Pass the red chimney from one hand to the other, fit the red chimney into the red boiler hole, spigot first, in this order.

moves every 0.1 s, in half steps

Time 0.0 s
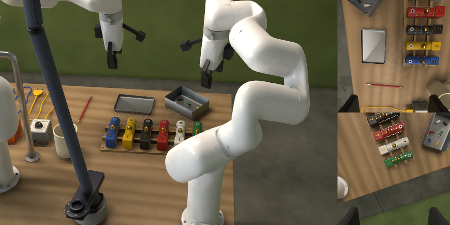C537 R534743612498600501541500591089e553686507 L455755656504600498493498400089e376676584

R500500500500500500460 L500500500500500500460
R498502504500502500460 L500500500500500500460
R498508508502506500460 L500500500500500500460
R493518518502516502460
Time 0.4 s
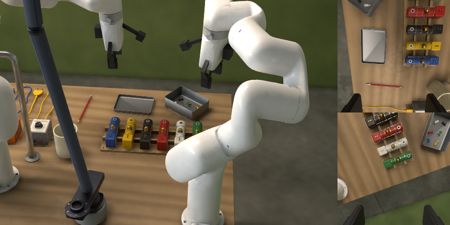C537 R533744613498600502544499590074e553685507 L455755656504600498493498400080e376676584

R489528527504524502460 L500500500500500500460
R482538539506532502460 L500500500500500500460
R480542545508536502460 L500500500500500500460
R480548547508540502465 L500500500500500500461
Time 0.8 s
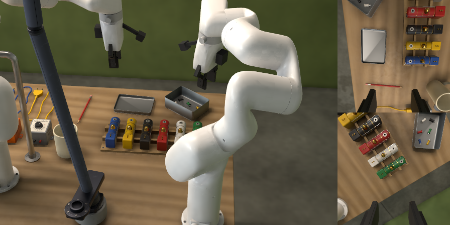C537 R530751621497600506562497578038e549682511 L455755656504600498493498400044e376676584

R480546549510540502500
R480546549510540504500
R480548547510540504500
R482548549510540502500
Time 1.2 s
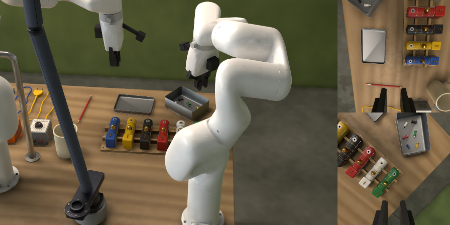C537 R526761630497599512581495558017e543679519 L455755656504600498493498400019e376676584

R480546549508540502500
R478546549508540502500
R480546549510540504500
R478546549510540502500
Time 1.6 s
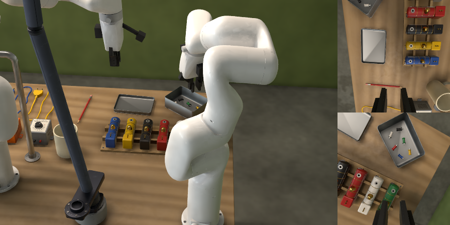C537 R522770640499599517594495534017e537676529 L455755656504600498493498400019e376676584

R480546547510540502500
R478548549510540502500
R482546549510540504500
R478546549510540504500
